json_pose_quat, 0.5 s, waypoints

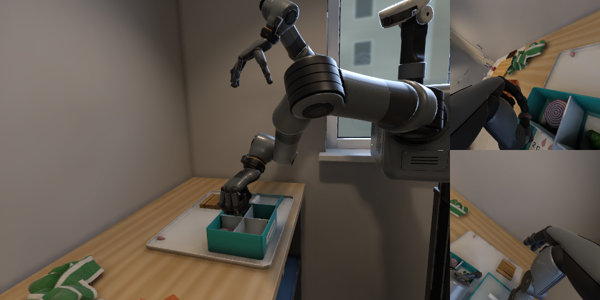R 503 51 477, 0 0 -100, 100 0 0, 96, tips 17 -13 122, 29 106 123, 6 107 125, -18 107 121. L 513 248 101, -4 18 -98, -55 -83 -13, 0, tips 17 -33 108, 25 -55 110, 6 -44 66, -13 -42 59. Base. Camera 271 928 427, 35 -92 -19, -94 -35 -6
{"right": {"position": [0.503, 0.051, 0.477], "rotation": [0.000, -0.707, -0.707, 0.000], "gripper": 0.096, "thumb": [0.017, -0.013, 0.122], "index": [0.029, 0.106, 0.123], "middle": [0.006, 0.107, 0.125], "ring": [-0.018, 0.107, 0.121]}, "left": {"position": [0.513, 0.248, 0.101], "rotation": [0.080, -0.955, 0.283, 0.043], "gripper": 0.000, "thumb": [0.017, -0.033, 0.108], "index": [0.025, -0.055, 0.110], "middle": [0.006, -0.044, 0.066], "ring": [-0.013, -0.042, 0.059]}, "base": [0.000, 0.000, 0.000]}

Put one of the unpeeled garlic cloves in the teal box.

{"right": {"position": [0.504, 0.051, 0.477]}, "left": {"position": [0.462, 0.261, 0.088], "rotation": [0.103, -0.960, 0.255, 0.061], "thumb": [0.018, -0.037, 0.106], "index": [0.025, -0.051, 0.107], "ring": [-0.013, -0.042, 0.058]}}
